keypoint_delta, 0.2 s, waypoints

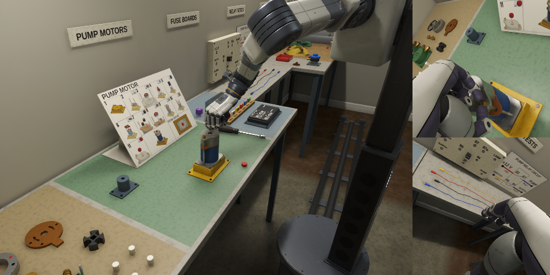R 712 111 1578, 0 100 0, -73 0 69, 96, tips 15 -12 123, 21 106 124, 4 106 125, -13 107 122, -28 104 102. L 36 462 910, 0 100 0, 89 0 46, 0, tips 18 -35 106, 19 -56 107, 6 -44 71, -10 -40 63, -21 -39 57. Camera 608, 0 48 88, 100 0 0

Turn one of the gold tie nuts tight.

R499500500500501501500501500 L498501500507500492494499510t501485492i503514492m500500496r500500496l500499497
